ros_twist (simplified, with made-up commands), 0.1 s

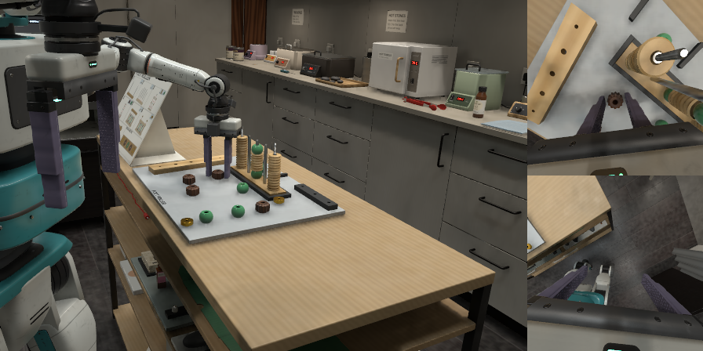R 318 -195 274, 0 0 -100, 0 -100 0, 128. L 286 568 31, 0 0 -100, 100 -8 0, 46. Base. Camera 655 -749 493, -16 93 -32, 98 18 3

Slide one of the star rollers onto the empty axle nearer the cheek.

right_twist: {linear: {x: 0.000, y: 0.000, z: 0.000}, angular: {x: 0.00, y: 0.00, z: 0.00}}
right_gripper: {position: 0.128}
left_twist: {linear: {x: 0.000, y: 0.000, z: 0.000}, angular: {x: 0.00, y: 0.00, z: 0.00}}
left_gripper: {position: 0.006}
cmd_vel: {linear: {x: 0.000, y: 0.000}, angular: {z: 0.00}}
